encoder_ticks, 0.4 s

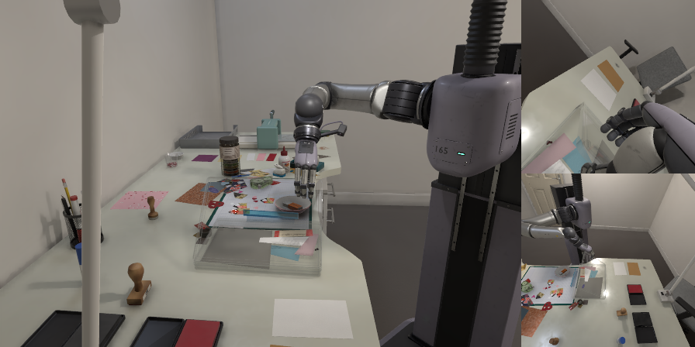R joints 108 96 74 137 -91 -57 0, 373 -203 151, -1 -4 -100, 75 66 -3, 40, tips 12 13 104, 18 65 105, 3 65 105, -10 66 102. Torso joints 705. Camera 950 381 487, -56 -76 -34, -79 61 -4
3277,3137,2884,3605,1007,1400,2048,40,12,13,104,18,65,105,3,65,105,-10,66,102,705

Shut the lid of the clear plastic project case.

3242,3381,2686,3586,1196,1676,1554,39,12,13,104,18,65,105,3,65,105,-10,66,102,705
